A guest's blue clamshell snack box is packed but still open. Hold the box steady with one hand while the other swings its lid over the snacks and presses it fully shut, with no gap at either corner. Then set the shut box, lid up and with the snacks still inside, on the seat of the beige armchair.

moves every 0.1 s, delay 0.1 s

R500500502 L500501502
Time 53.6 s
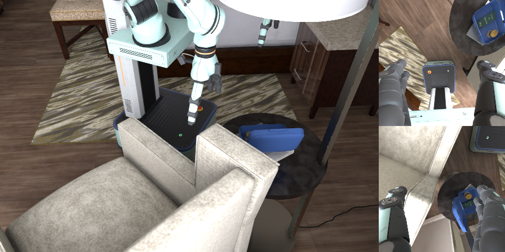C542 R508662448500600500543500590152t500408677i515590678m485590678e457551512 L577653554500600500457500410152t500592677i515409678m485409678e540551631

R500501505500500499500t500502501i500499501m500499501 L500503498499499500500t500496500i500504500m500504500
R501502509499499498500t500507503i500495502m500495502 L499505493498498500500t500493500i500508500m500508500
R502504519499498495500t500503501i500498501m500498501 L497509485496497501500t500490500i500510500m500510500
R504505529498497492500t500507503i500494502m500494502 L497512476494495501500t500490500i500510500m500510500
R506510536498495488500t500511504i500491503m500491503 L496516468492493501500t500491500i500510500m500510500
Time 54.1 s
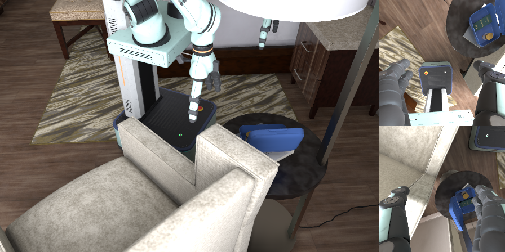C542 R508664453506600499542499591152t500413679i515587680m485587680e454549514 L576656548500600496460496408141t500583677i515419678m485419678e540552629

R508515539497494486500t500513504i500490503m500490503 L494520461491492501500t500493500i500510500m500510500
R510523534497494484500i500493502m500493502 L494522457490491502500t500494500i500510500m500510500
R512529527498493484500 L494522455489490502500t500494500i500511500m500511500
R513532518498494485500t500485494i500511496m500511496 L495520458489490501500t500493500i500511500m500511500
R513532511498495486500 L495518463490492501500t500493500i500511500m500511500
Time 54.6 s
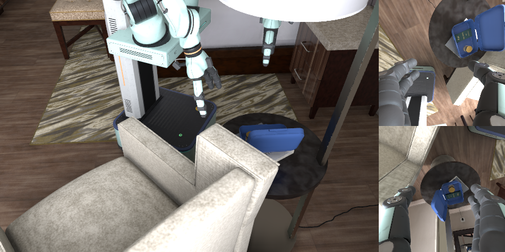C542 R514676470534594497529493595134t500423682i515579682m485579682e446546519 L574667524499598479478479405110t500570677i515437678m485437678e542563617

R512530508498495487500t500487495 L495516467491493501500t500492500i500511500m500511500
R511528506498495489500 L496515471492493501500t500492500i500511500m500511500
R510526504498496490500 L496514475493494501500t500491500i500511500m500511500
R510524503498497491500 L496512477493495501500t500491500i500511500m500511500
R510525502498497491500 L496512476493495501500t500491500i500505500m500505500
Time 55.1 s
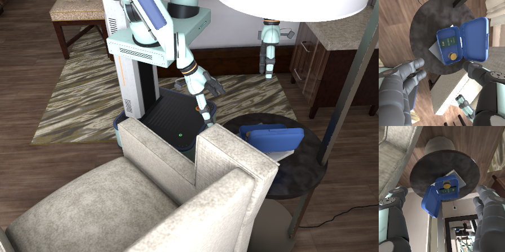C542 R519689473551586497520491598152t500410677i515589679m485589679e441555508 L572674509500594467488468406084t500559677i515452678m485452678e542569610

R512527502498496490500 L496514474493494501500t500491500i500505500m500505500
R512529502498496489500 L496514472493493501500t500491500i500505500m500505500
R512529501498496488500 L496515472493494501500t500490500
R512529501498495488500 L496515472492494501500t500496499i500504499m500504499e492528476
R512530502498496489500 L496515472492493501500i500501500m500501500e490529475
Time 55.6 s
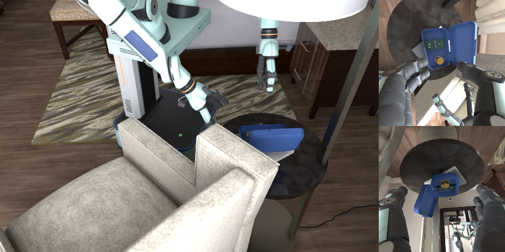C542 R526704474567574499510492599152t500409677i515589679m485589679e422586487 L570681491503589455500455411061t500544677i515461678m485461678e541579601

R513530503498496489500 L496515472493493501500t500498500e487530475
R512530503498496489500 L495514472493494501500t500493499i500504499m500504499
R511529502498496489500 L496513474493495501500t500499500i500499500m500499500
R509522502498497492500 L497511480494496500500t500498500i500501500m500501500
R506514502498498495500 L498508487496497500500t500501500i500498500m500498500
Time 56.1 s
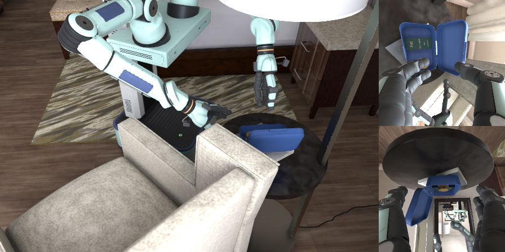C542 R532719474579561502502494600152t500410677i515589679m485589679e410619481 L568688476507584446510446417057t500541676i515462678m485462678e539590593

R503506502 L499504495498498500500i500499500m500499500
R501503502 L501501500499499500500
hold
L501501503
hold
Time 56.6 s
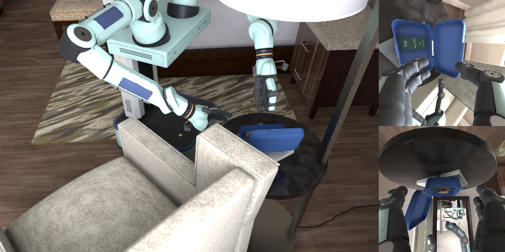C542 R533720474581559502501495600152t500409677i515589679m485589679e408623481 L568689474508583445512444418058t500541676i515461678m485461678e538592592

hold
R502500502 L500501503
R502500503 L500501504
R502500503
L501501503
hold
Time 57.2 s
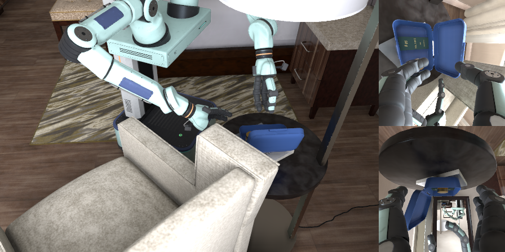C542 R533720475581559503501495600152t500410677i515589679m485589679e409623481 L568689475508583445512444418058t500541676i515461678m485461678e538591593

hold
R506503502 L500502498498500500500
R512506502 L500503492495500500500
R520511503501501500500 L501507483492500499500
R526515503 L502509476488500499500
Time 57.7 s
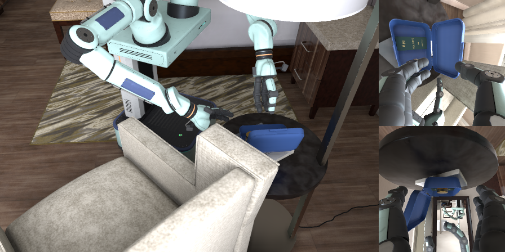C542 R536721475581559503501495600152t500409677i515589679m485589679e411624480 L568690473508581442511442420058t500541676i515461678m485461678e539592592

R528516503 L503511469485500498500
R527514503e521519493 L503512466484500498500
R524511503e521514494 L502514470487500499500
R521510502e517514496 L502514476492500499500
R518508502e511516498 L502513483496500500500
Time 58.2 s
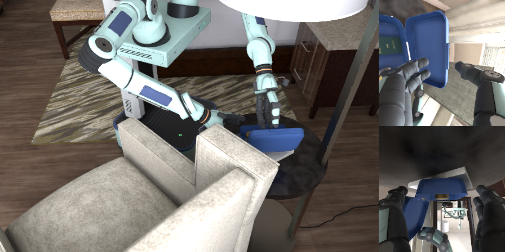C542 R550729476581559503501494600152t500410677i515589679m485589679e428630475 L569696455510565425509424436058t500541676i515461678m485461678e542614587

R514506502e505514499 L500508489
Re501512500 L500506498
R503502503
hold
R501499502
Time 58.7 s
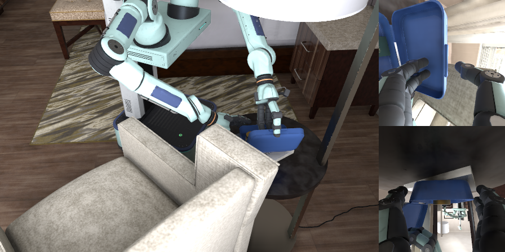C542 R555732476581559502502494600152t500410677i515589679m485589679e433631474 L570699449510563423509423437058t500541676i515461678m485461678e541621586

hold
hold
Rt500504500i500498500m500498500
Rt500507500i500494500m500494500
Rt500509500i500491500m500491500
Rt500510499i500490499m500490499
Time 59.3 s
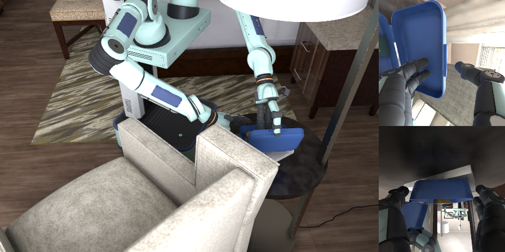C542 R555731476581559502502494600150t500414677i515586679m485586679e433630474 L570699449510563423509423437058t500541676i515461678m485461678e541621586

Rt500509500i500490499m500490499
Rt500507500i500490499m500490499
Rt500506500i500490500m500501500
Rt500495500i500499500m500499500
Rt500506503i500493502m500488502
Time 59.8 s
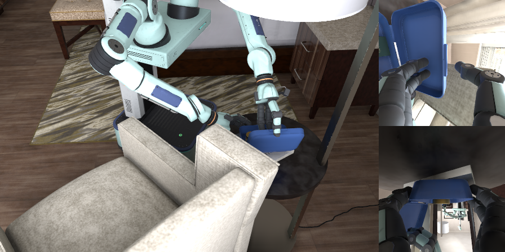C542 R555731476581559502502494600125t500425676i515569678m485576678e433630474 L570699449510563423509423437058t500541676i515461678m485461678e541621586

Rt500521504i500484502m500478503
Rt500533502i500476501m500472502
hold
Rt500534500i500475499m500469500
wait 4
L501506503
